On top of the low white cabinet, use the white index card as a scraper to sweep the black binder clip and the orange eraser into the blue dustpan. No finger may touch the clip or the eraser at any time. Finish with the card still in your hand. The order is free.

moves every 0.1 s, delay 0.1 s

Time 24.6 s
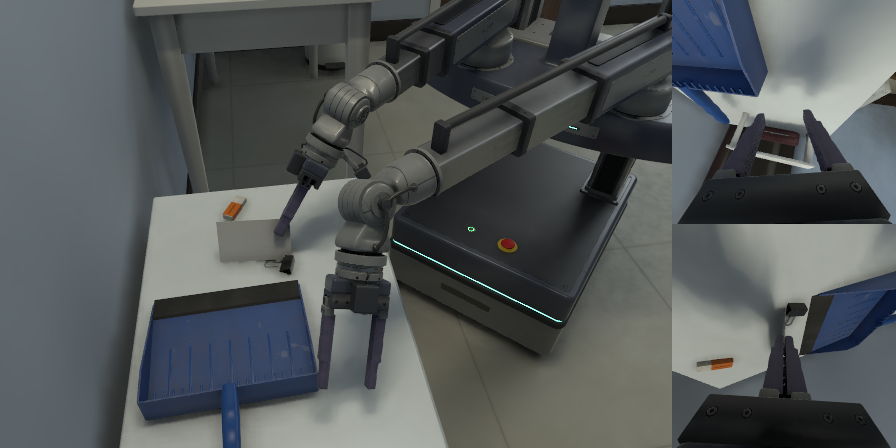C543 R478668420456578456514457411001e522619467 L499665343488573432593531517056e529619401

R496499498 L438487492494497508500
R499498499500498500500 L440488495494498507500
L452490497496498505500
L466492499497499504500
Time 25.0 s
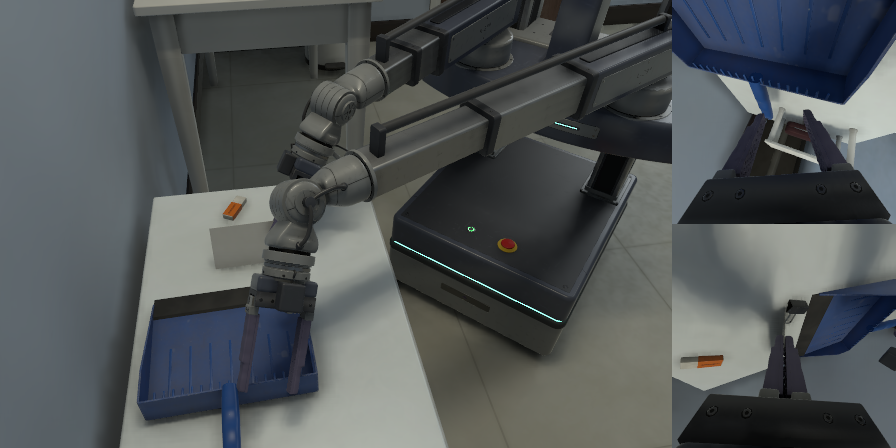C543 R477668420457578454517457411001e520619468 L478662341485567427590540518056e509619400

L483495500
L495497501
hold
hold
hold
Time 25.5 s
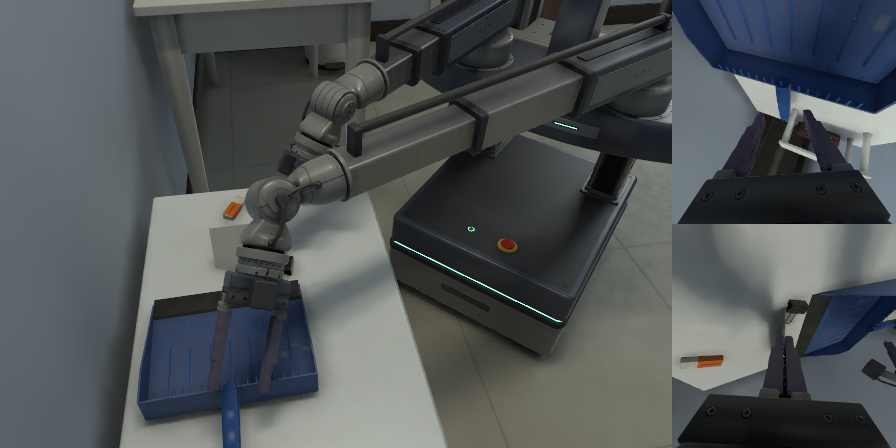C543 R477668420457578454517457411001e520619468 L474661341483566426589542517056e505619400

hold
hold
L501498500
hold
L501498500
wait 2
L499504498504502501500
L496511496509504501500
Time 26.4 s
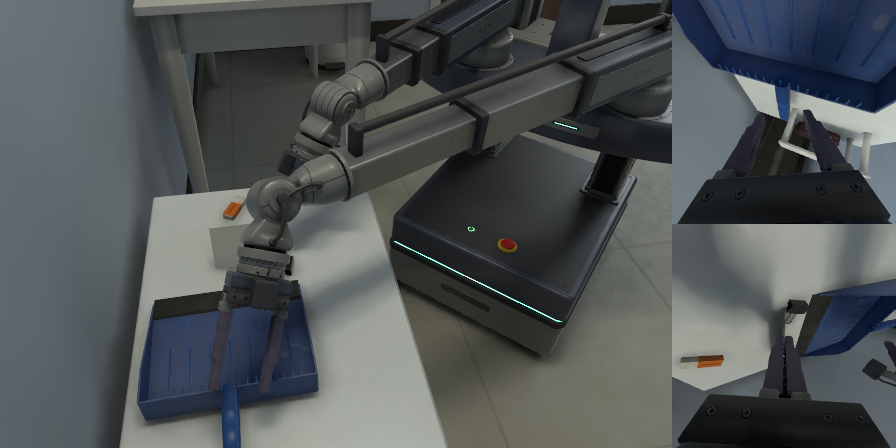C543 R477668420457578454517457411001e520619468 L474662340482568429589542517056e506619399

L494518494514506502500
L493520494517507502500
L493519494517508503500
L492515496516508504462
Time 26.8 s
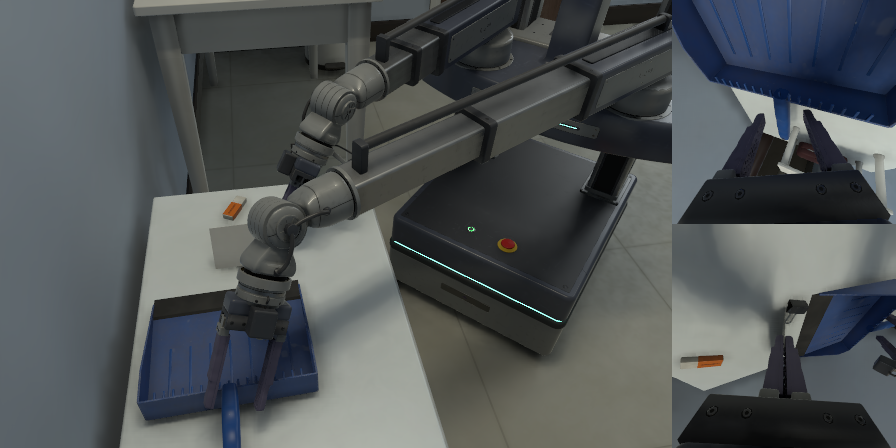C543 R477668420457578455517458411001e520619467 L471669338474580446589541518056e507619387

L494510498512507503500
L496506499509505502500
hold
L500500500
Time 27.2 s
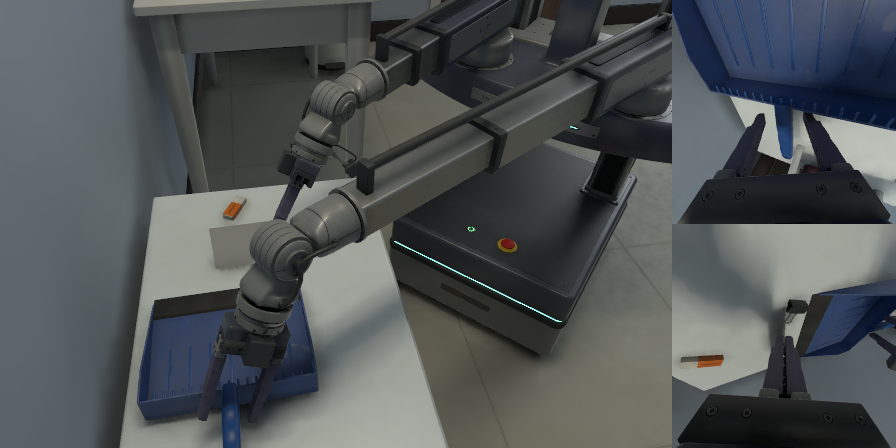C543 R477668420457578455517458411001e520619467 L469673337468585459589542517046e509619379

hold
L500499500500500501500
hold
hold
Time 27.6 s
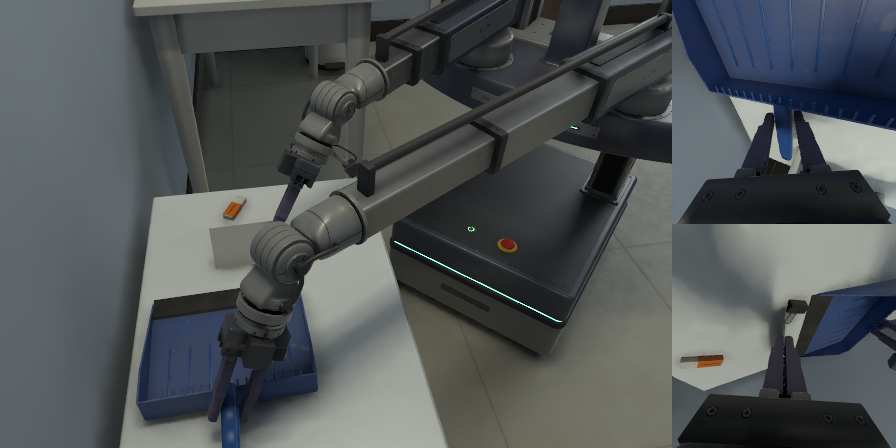C543 R477668420457578455517458411001e520619467 L469673337468585459589542517028e509619378

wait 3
R502500502 L505499501500499501507
R504500504 L510499502
R508500504 L514499503
R512499503 L515499502500500500500
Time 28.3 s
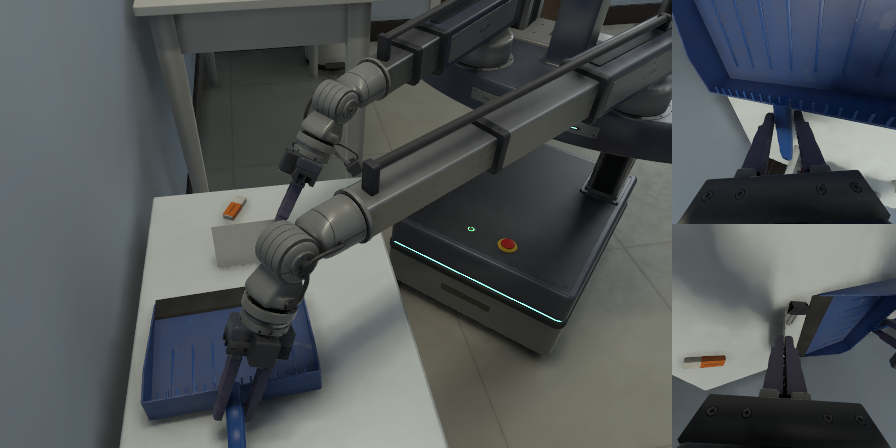C543 R479668421457578454517457411001e522619469 L472673338467585459589542517029e511619379

R515499503 L516499502
R515499503 L516499502500500500500
R514499502501500500500 L513498502
R512499502 L509498501
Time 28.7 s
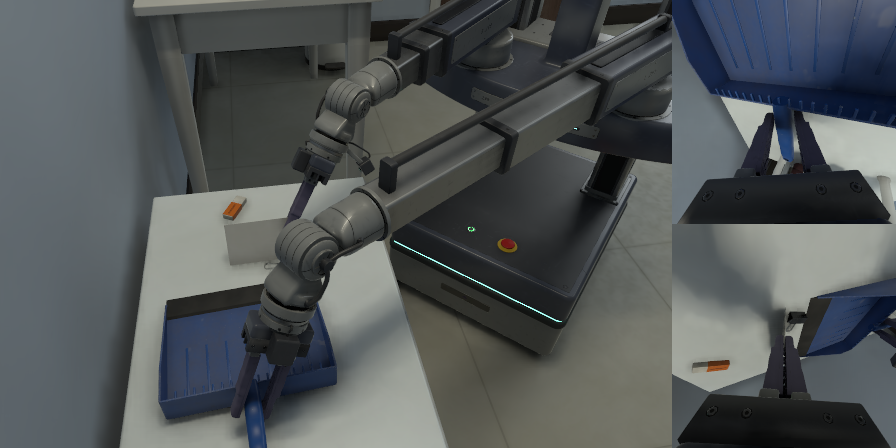C543 R485669422457578455517458411001e527619470 L478673339468585459589542517029e517619381

R508498502 L505498501
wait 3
R500499500
hold
hold
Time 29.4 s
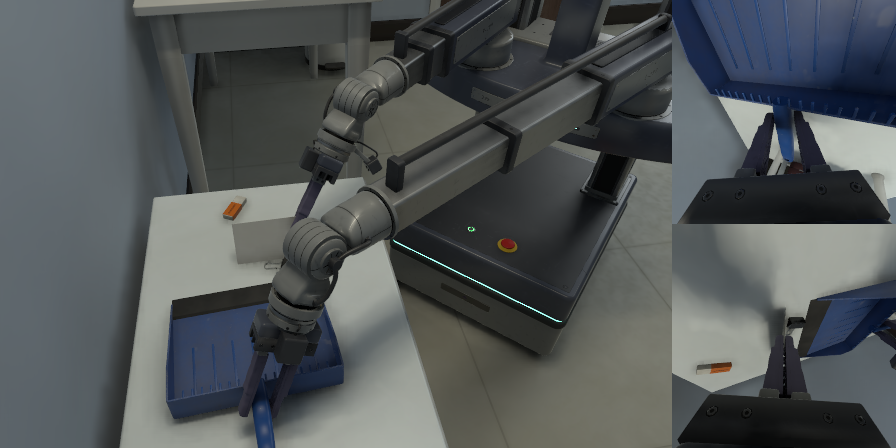C543 R486668423457578455517458411001e529619471 L479673339468586459589542517029e518619381

L499498501
hold
hold
hold
R498498500 L501498500500500501492
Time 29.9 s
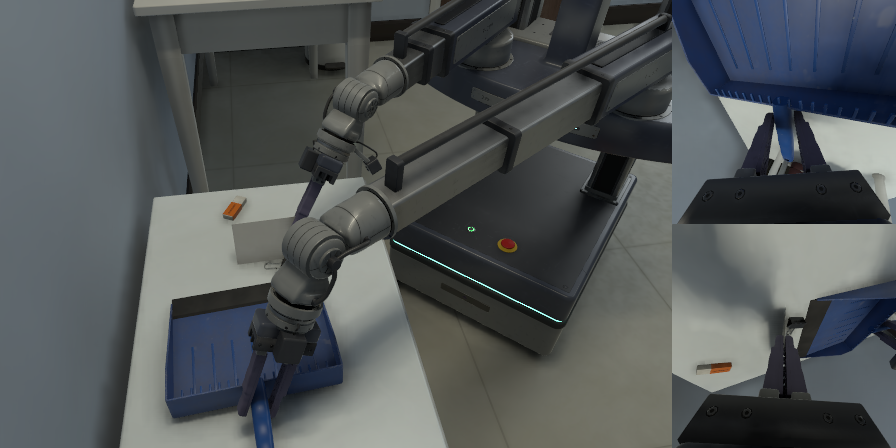C543 R486668423457578455517458411001e529619471 L478673339468586459589542517029e518619381

R496498500499499500500
R495498499
R495499500
R497499500 L500499501500500500504
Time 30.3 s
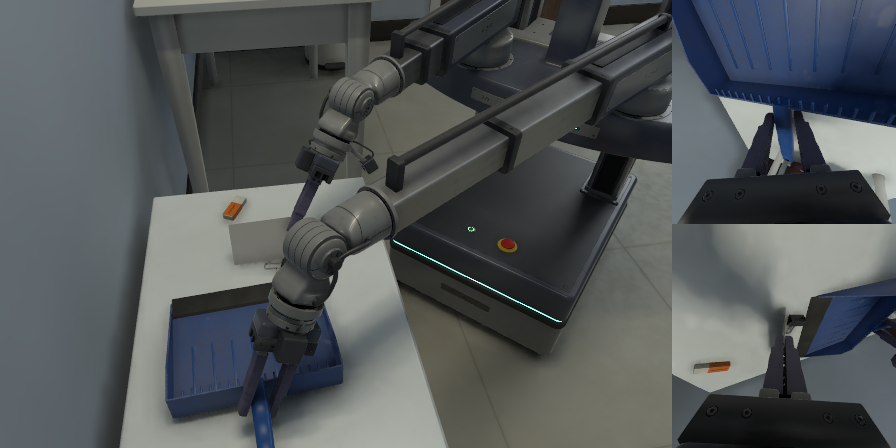C543 R484668422458578454518458411001e527619471 L479673339468585459589542517028e518619381

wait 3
L501498500
hold
hold
L500498500
hold
hold
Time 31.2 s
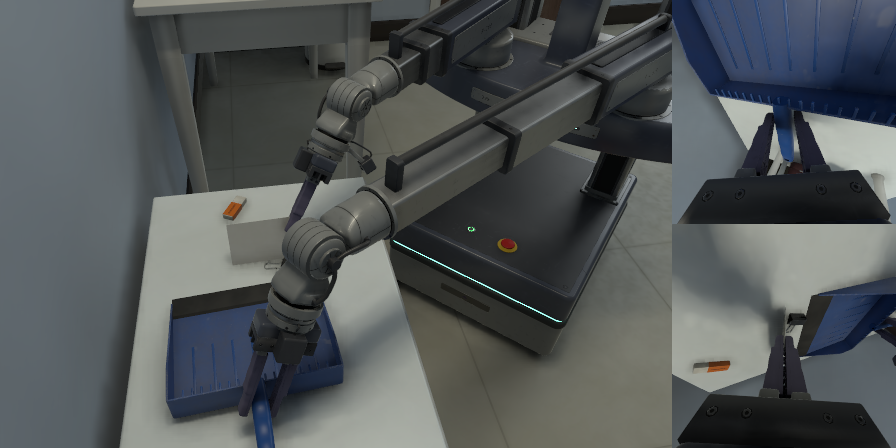C543 R484668422458578454518458411001e526619471 L478673339468586460589541517028e518619381

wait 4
R500499494500498501500
R499499488500497501500
R500499488500497500500
R501498492499499500500
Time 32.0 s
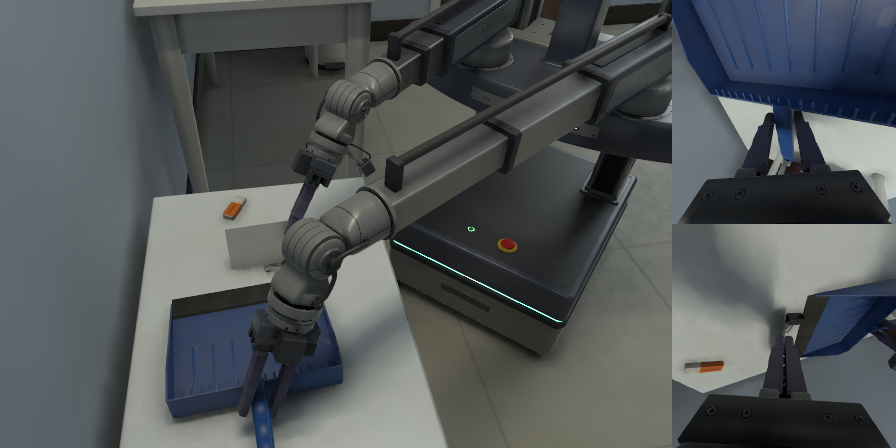C543 R484668419459578453521458412001e525619468 L479673339468586460589541517028e518619381

R501495496495500499500
R501491498491500498500
R501489498489500498500
R502489496490500498500
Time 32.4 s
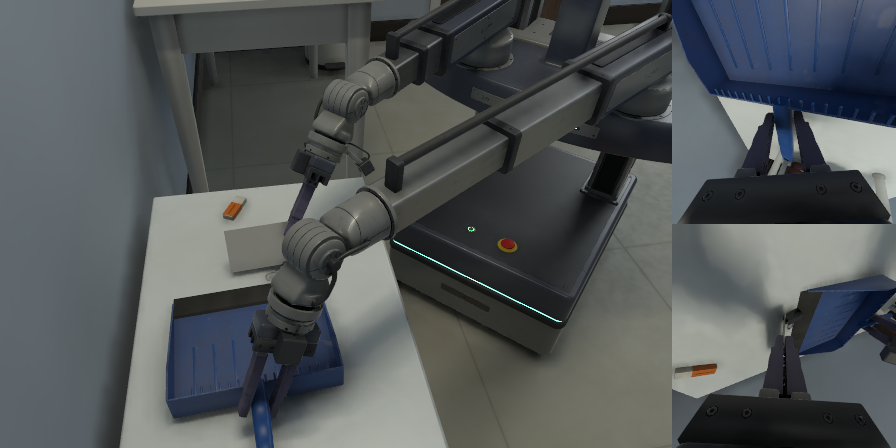C543 R484665417461573444519448417001e525619471 L479673339468586459589541517028e518619381

R502491495492500499500
R502493493494500499500
R502495492496500500500
R502496490497500500500
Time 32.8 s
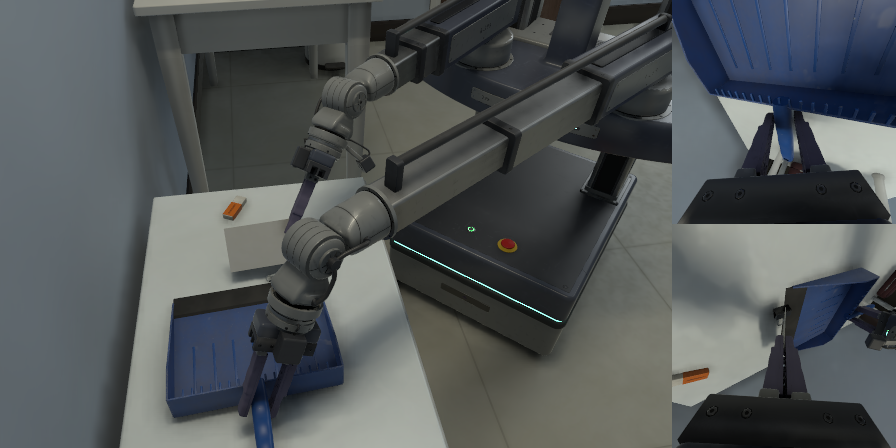C543 R485663414462570439518441421001e525619472 L479673339468586459589541517028e518619381

R502497492
R502497494498500500500
R501496498497500500500
R500494502496500499500
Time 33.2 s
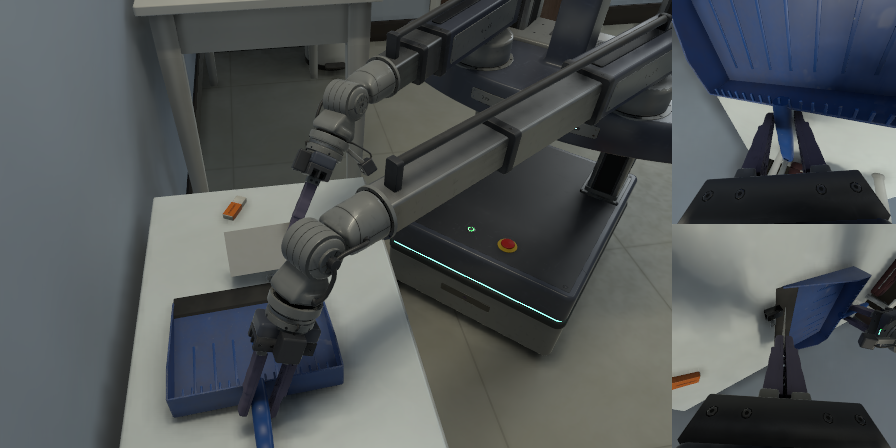C543 R485662412462568438518439423001e525619471 L478673339468586459590541517028e518619381

R498495511
R496499519500499500500
R495506524506500502500
R496512522511500503500
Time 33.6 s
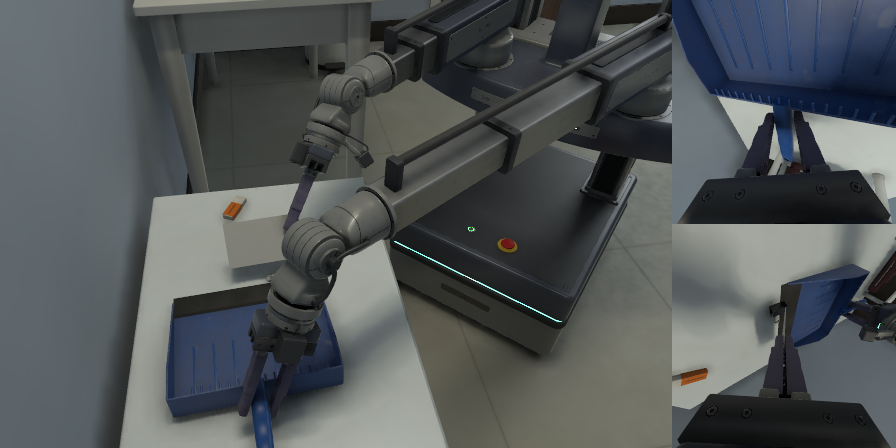C543 R484662419462569438519440422001e524619476 L478673339468586459589541517028e518619381

R498515512515500503500
R500514502515500503500
R501508497510500503500
hold
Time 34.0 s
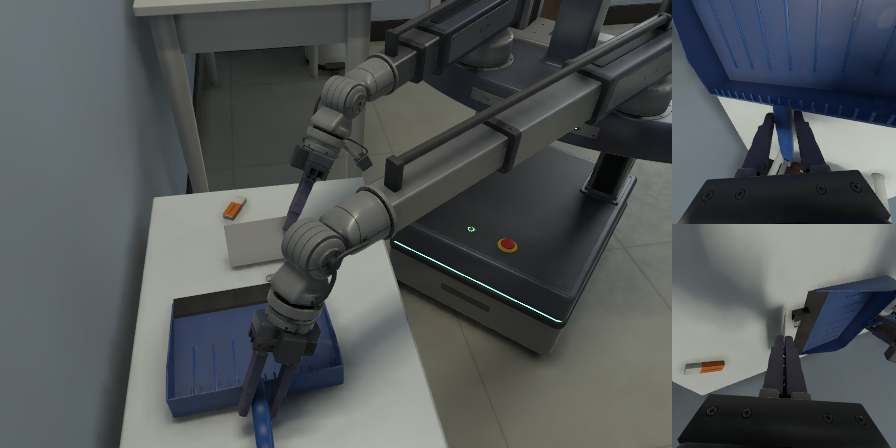C543 R483668421459577451521456413001e525619471 L479673339468586459589541517028e518619381

R500500500501500500500
hold
hold
R502499493500501500500
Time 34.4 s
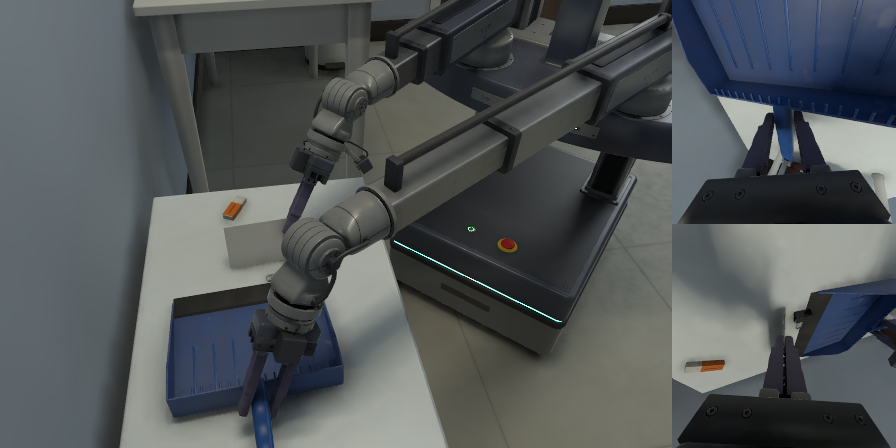C543 R483668421459578452521457412001e525619470 L479673339468586459590541517028e518619381

R504499486
R505499481501501500500
R504499481
R503499487
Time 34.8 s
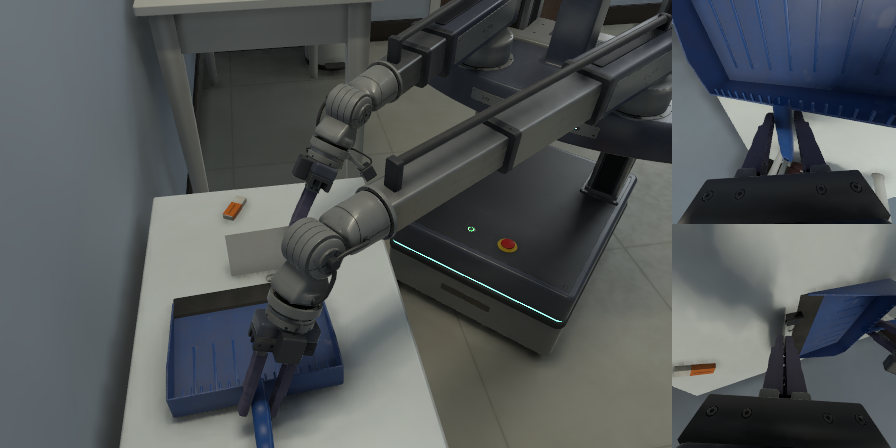C543 R485668414458578453520458412001e526619464 L479673339468586459590541517028e518619381

hold
hold
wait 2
R502497494498500500500
R503496486497500500500
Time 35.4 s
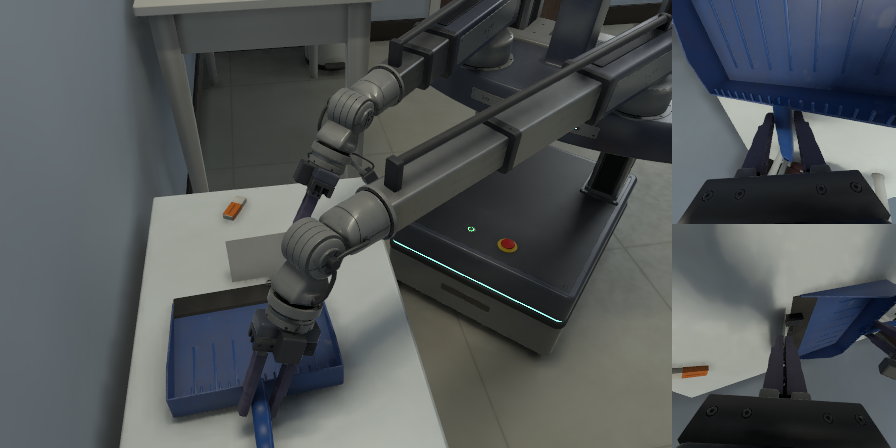C543 R485668413459578453520458412001e526619462 L479673339468586459590541517028e518619381

R505496480496500500500
R505496477496500499500
R505496476
R505497476498500500500
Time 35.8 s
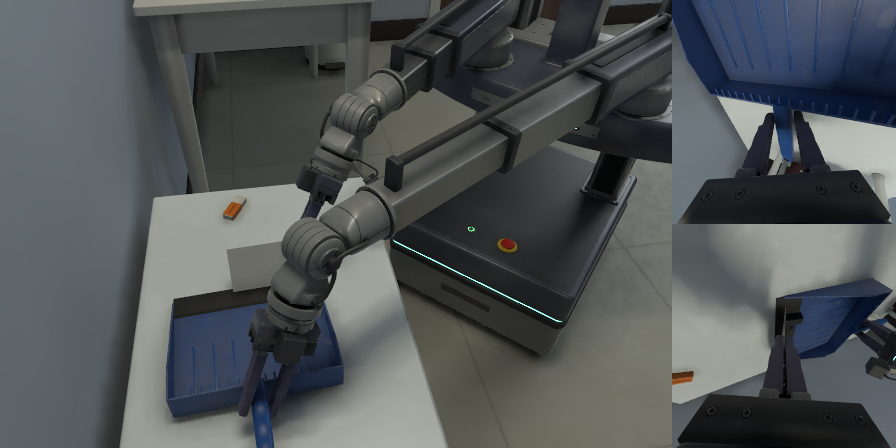C543 R487667403459576449519453414001e527619456 L479673339468586459590541517028e518619381

R505499477500500500500
R505500479501500500500
R505500481
R504499484
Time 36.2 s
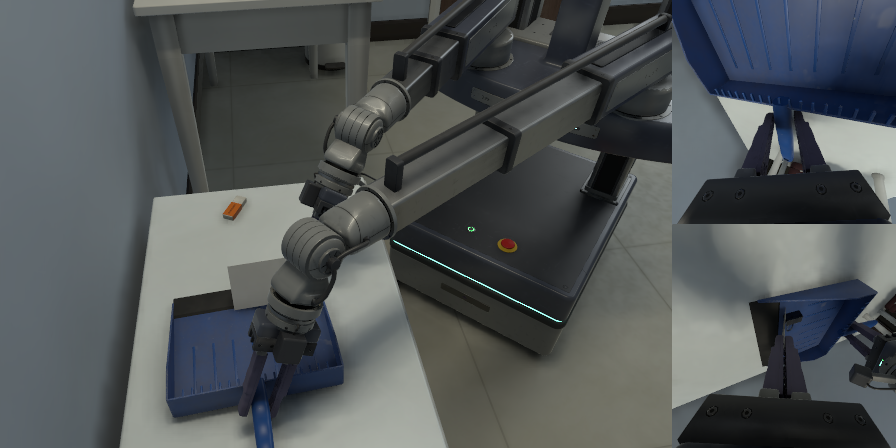C543 R489667395459576450519453414001e528619447 L479673339468586459590541517028e518619381

R502499491
hold
hold
R499496507497500500500
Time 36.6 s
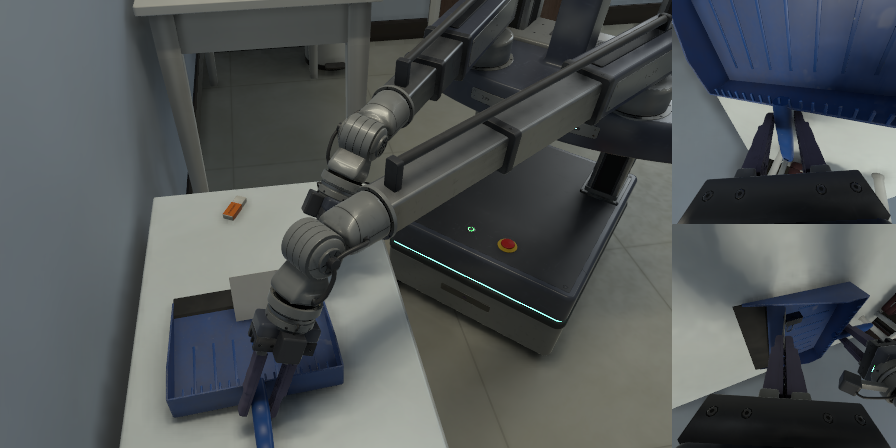C543 R490667392459576450519453414001e528619445 L479673339468586459590541517028e518619381

R497492514492500499500
R496487521488500498500
R495483524485500497500
R495486526488500498500
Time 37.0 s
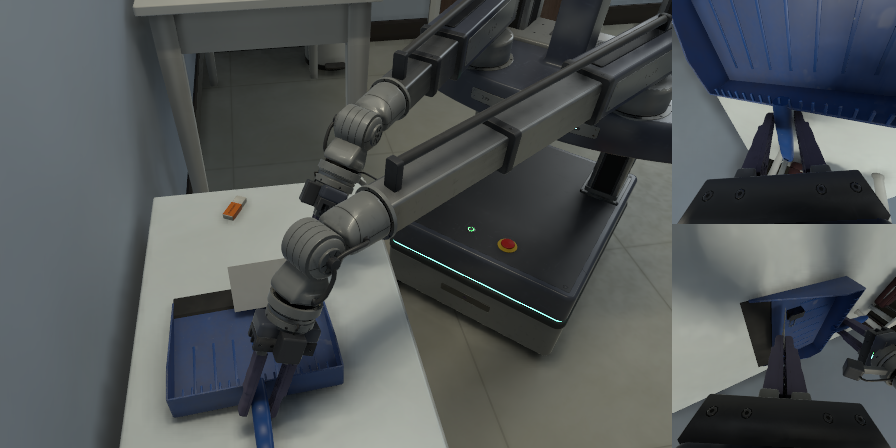C543 R488663399462569439517441421001e526619458 L479673339468586459589541517028e518619381

R493491529493500499500
R486496537
R479498547
R473498555
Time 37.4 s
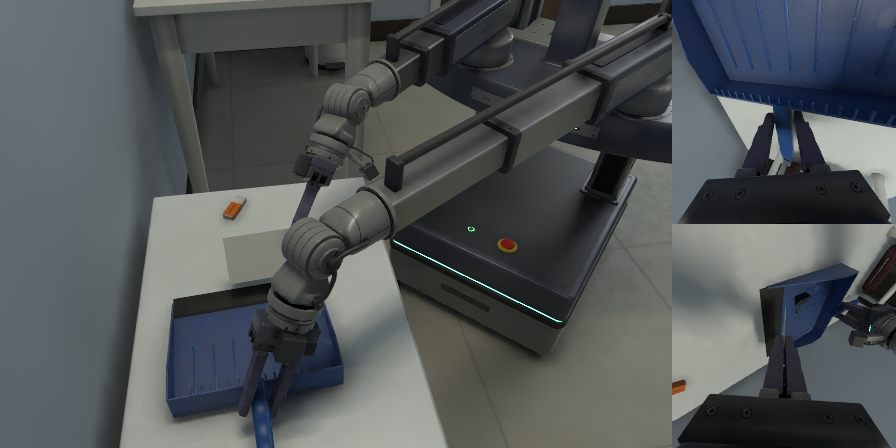C543 R483661412463566435517436425001e522619474 L479673339468586459589541517028e518619381

R471498560
R469498561499500500500
R469498561
R469499561
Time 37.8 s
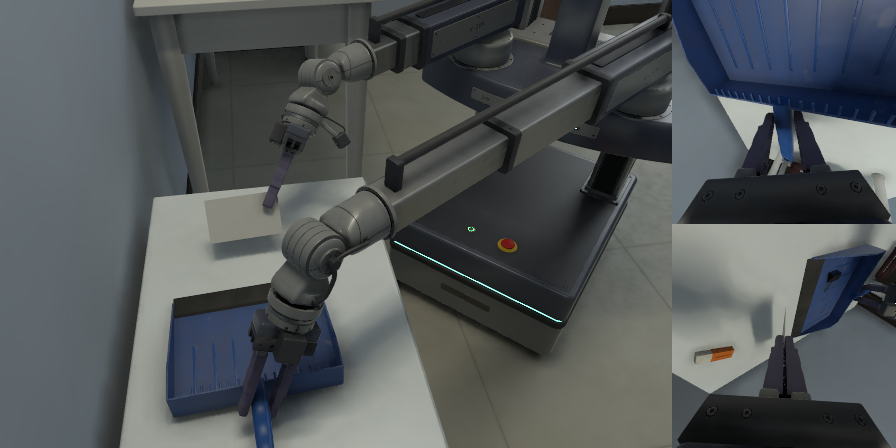C543 R471660436463565434517435426001e513619495 L479673339468586459589541517028e518619381

R470499561
R472499557
R475499551
R480499540
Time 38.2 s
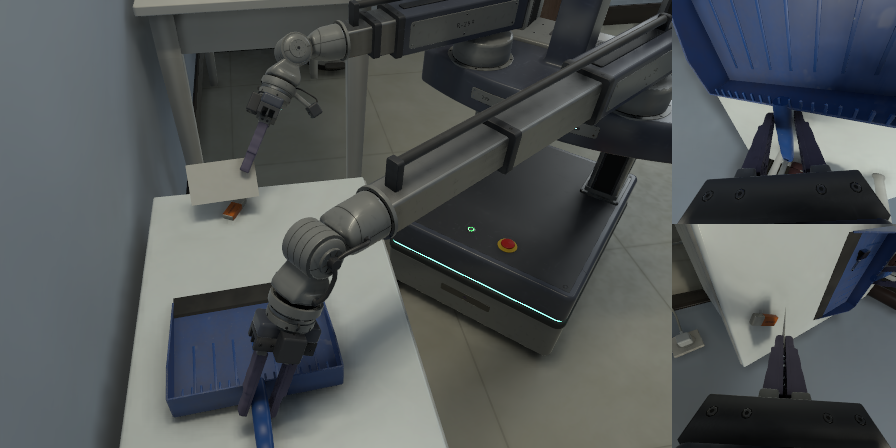C543 R458660460463565434517435426001e503619513 L478673339468586460589542517028e518619381

R487498527500500500500
R493499514
hold
R500499500
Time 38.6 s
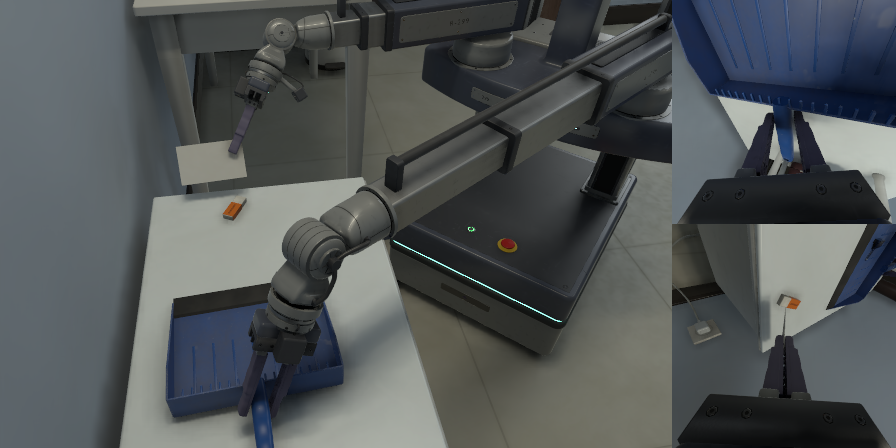C543 R453660470463565434517434426001e500619519 L478673339468586460589541517028e518619381

hold
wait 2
R501502500502496501500
R502505500506491502500
R502511499510487503500
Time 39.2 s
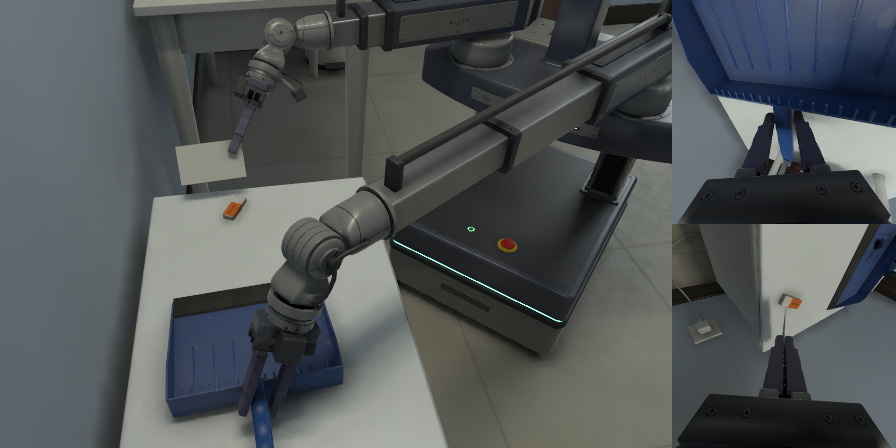C543 R453661470466567434522438425001e498619519 L478673339468586460589541517028e518619381

R502515497514486505500
R503515495515491505500
R504512494513497505500
R504506490508500503500
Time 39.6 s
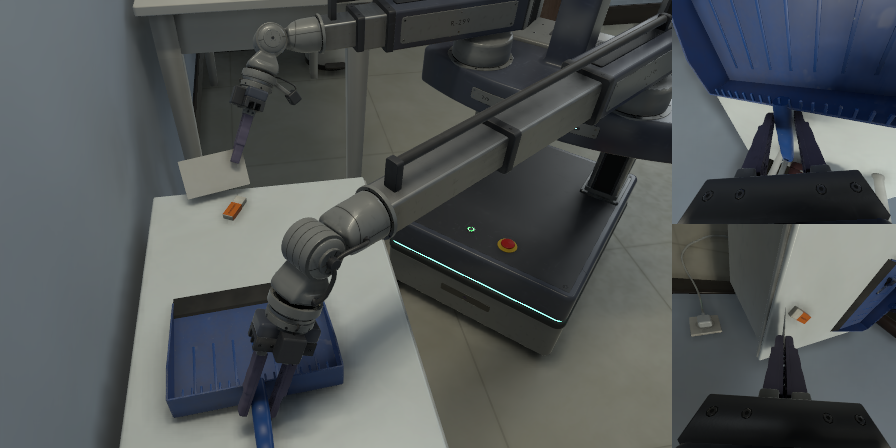C543 R454667468470576442535453419001e497619512 L479673339468586460589541517028e518619381

R504502486503501502500
R505500483501502501500
R507499480500503500500
R510499475500505500500
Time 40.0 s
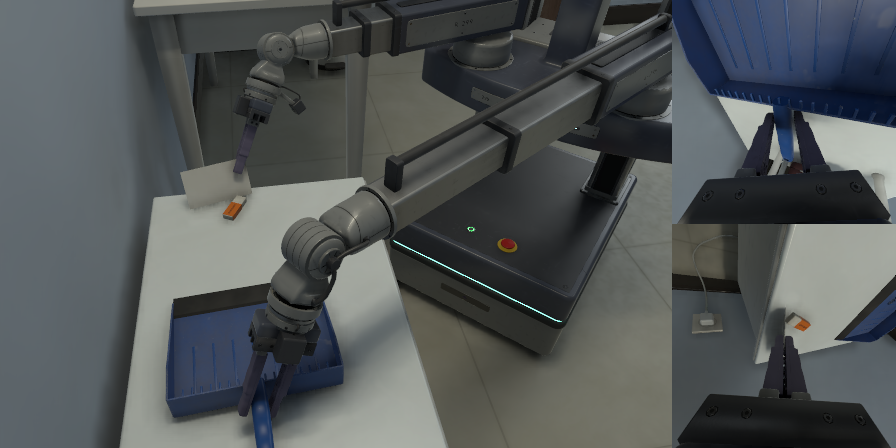C543 R456668462467578447535458416001e500619505 L478673339468586460589541517028e518619381

R512499470500507500500
R514498467499508500500
R515498466499509500500
R515499466499507500500
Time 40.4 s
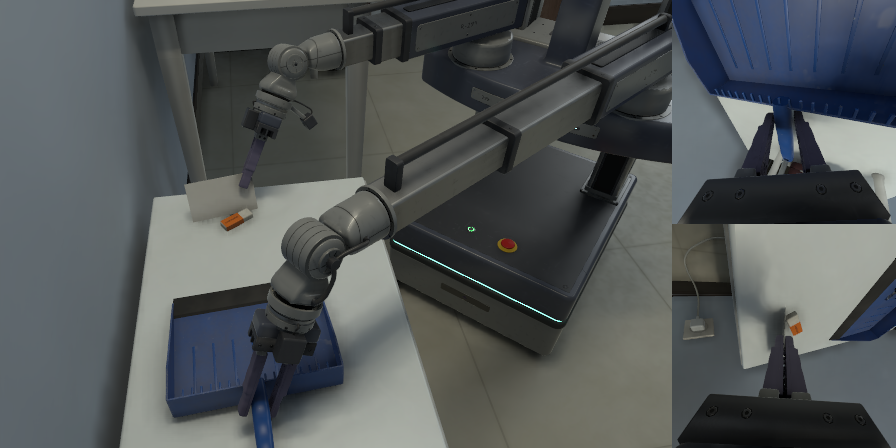C543 R461668450462578450526458413001e507619493 L478673340468586460589541517028e518619381

R515499467500505500500
R513499468500503500500
R513498469
R512498468
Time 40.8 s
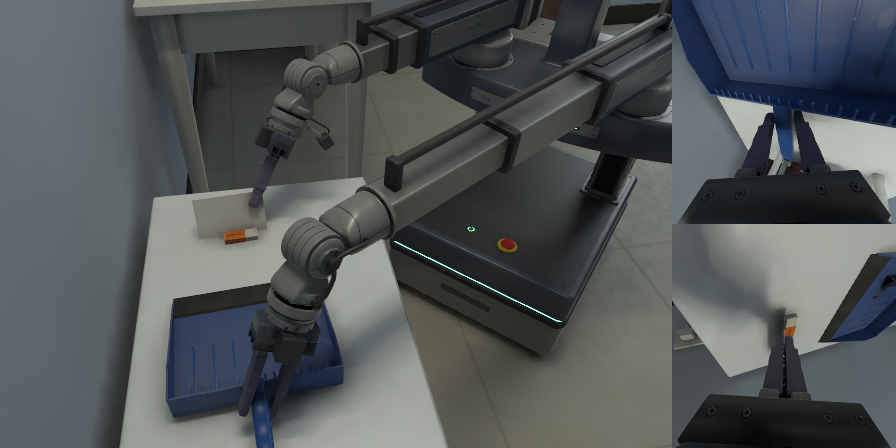C543 R467668436459578453520458412001e512619480 L478673340468586459589541517028e517619381

R511499468
R508499472
R506499477
R504498487
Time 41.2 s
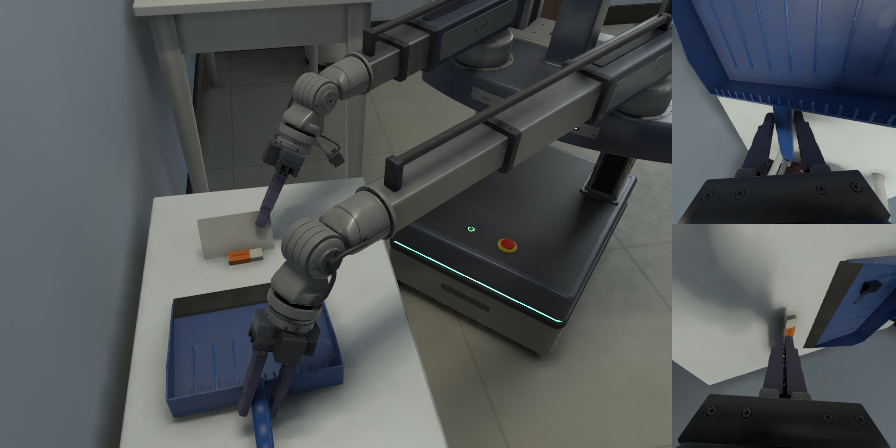C543 R471668424459578453520458412001e515619470 L478673340468586459589541517028e517619381

hold
hold
hold
R500499500
hold
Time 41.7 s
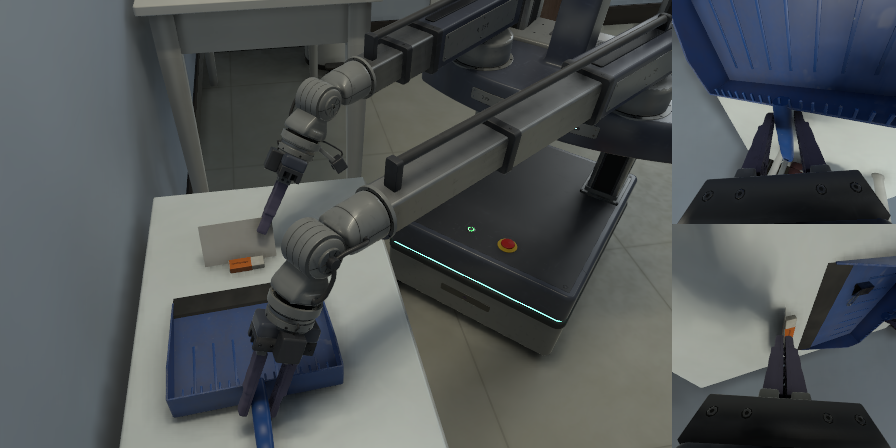C543 R472668422459578453520458412001e515619469 L479673340468586459589541517028e517619381

R501499496
R503499489
R504498483
R504498481
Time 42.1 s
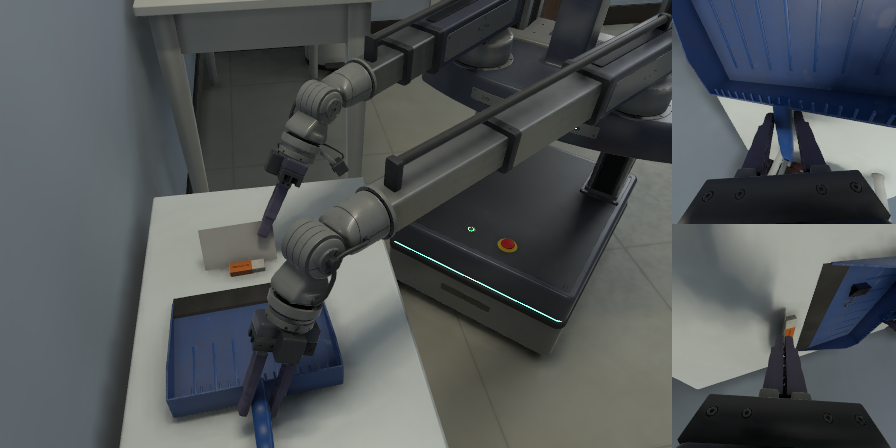C543 R473668417459578453520458412001e515619466 L479673339468586459589541517028e517619381

R504499484
R503499489
R502497494498500500500
R501494497495500500500
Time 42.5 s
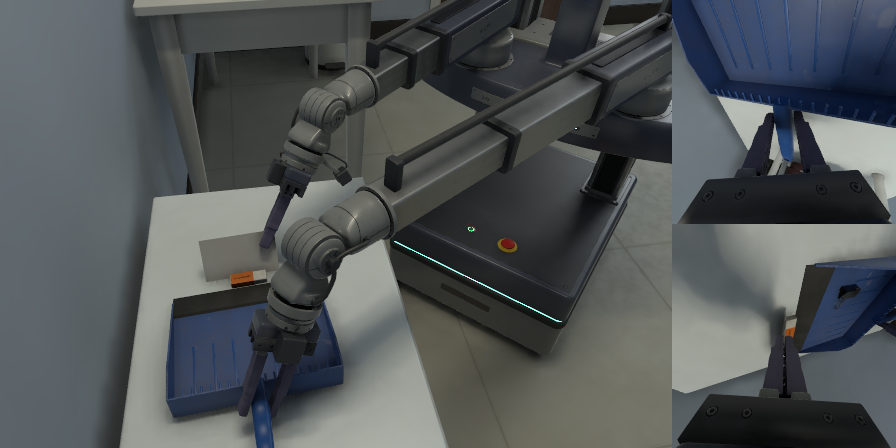C543 R474668413459578452520457412001e516619462 L479673339468586459589541517028e518619381

R501492498492500499500
R501492497492500498500
R501493495493500498500
R501493494494500499500
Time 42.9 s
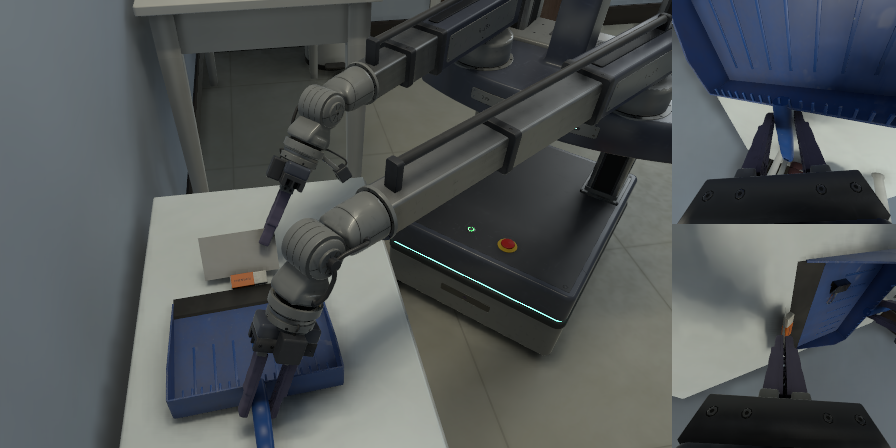C543 R474665412460574445519448417001e515619465 L479673339468586459589541517028e518619381

R502495493
R502496492497500500500
R502497491
R502498492
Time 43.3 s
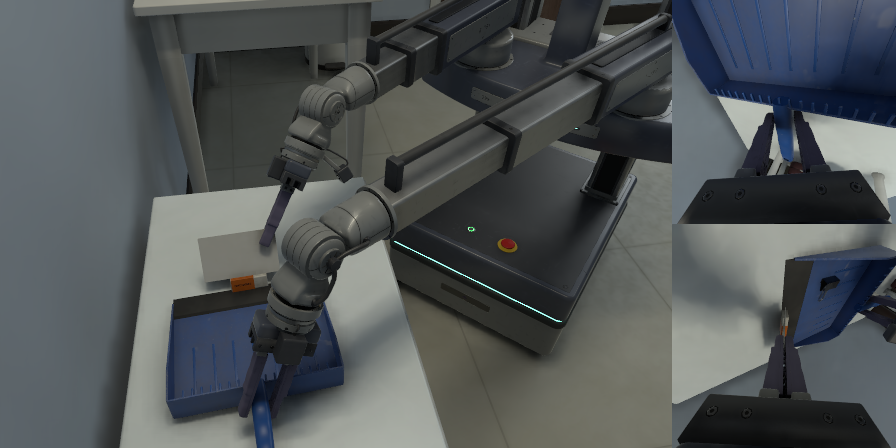C543 R475664409460572443519445419001e516619464 L479673339468586459589541517028e518619381

R501497496498500499500
R500495499496499499500
R498495507496500499500
R497497517
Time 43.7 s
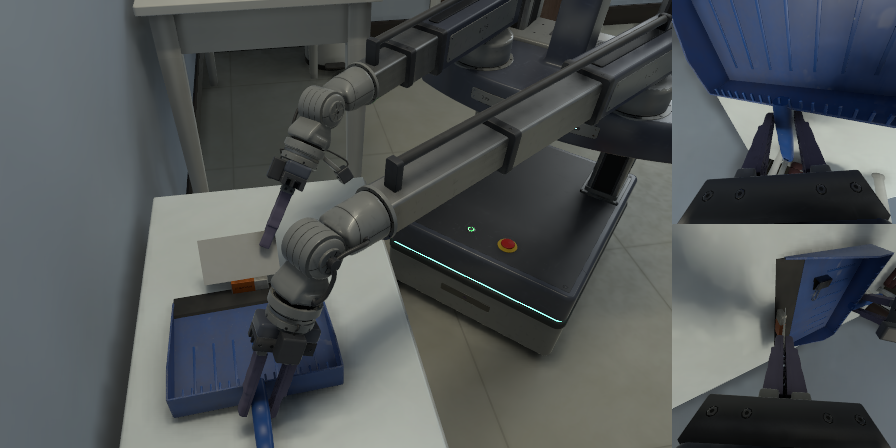C543 R474663409461570440518442421001e515619466 L479673339468586460590541517028e518619381

R496501522501500500500
R496504521505500501500
R498508513509500502500
R500512503513500503500
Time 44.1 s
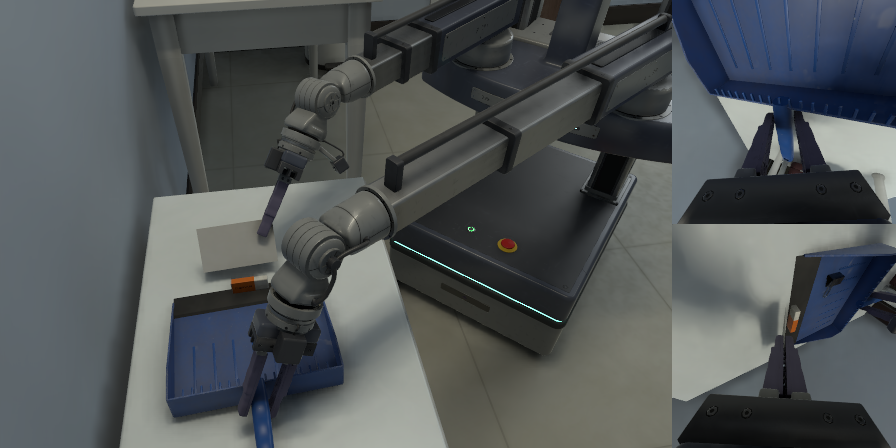C543 R473665417461573444519447417001e515619470 L479673339468586460590541517028e518619381

R501510497512500503500
R501505497507500502500
hold
hold
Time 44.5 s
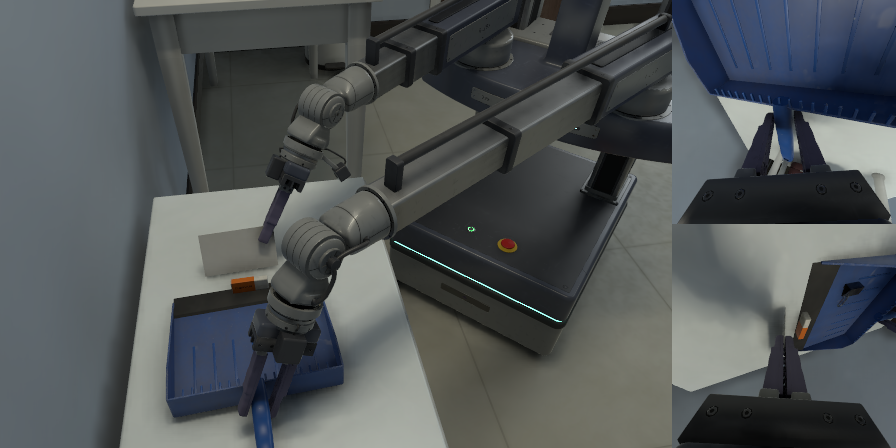C543 R473668416458578453520457412001e516619465 L479673339468586460590541517028e518619381

hold
R502499494
R503499487500501500500
R504499481
R504498479499500500500
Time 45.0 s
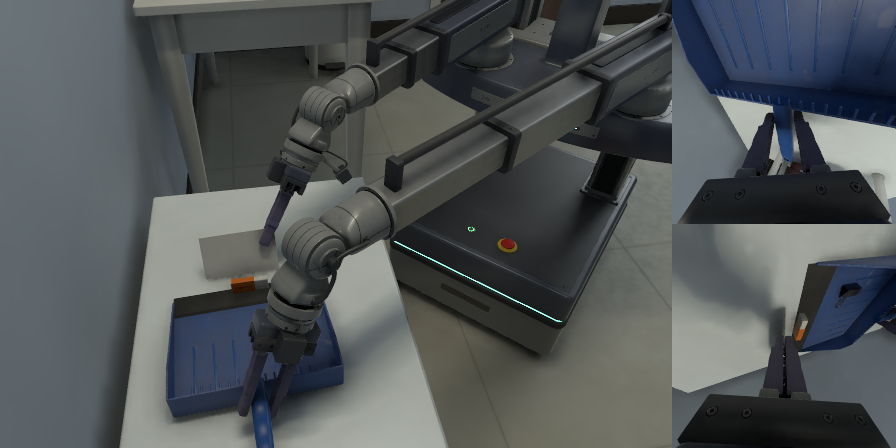C543 R474668412458578453519457412001e516619460 L479673339468586460590541517028e518619381

R505496477497500500500
R505495475496500499500
R506496473496500499500
R506497472
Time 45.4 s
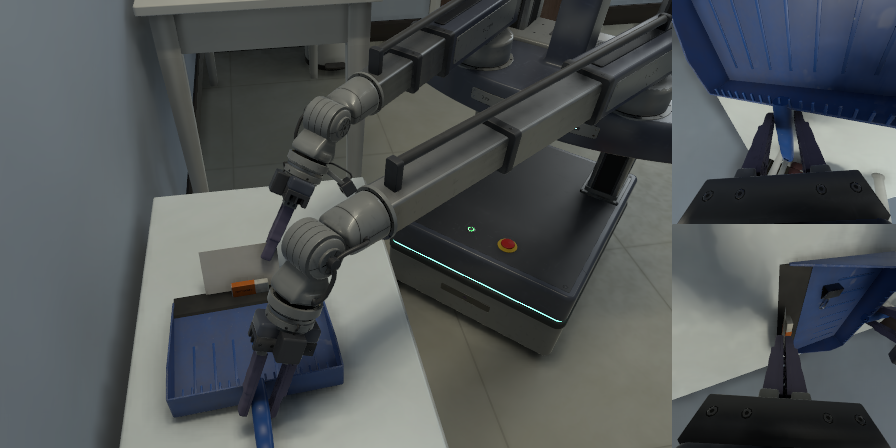C543 R476667401459576450519453414001e517619453 L479673339468586460590541517028e518619381

R506498474
R506500476501500501500
R505500478
R504499479
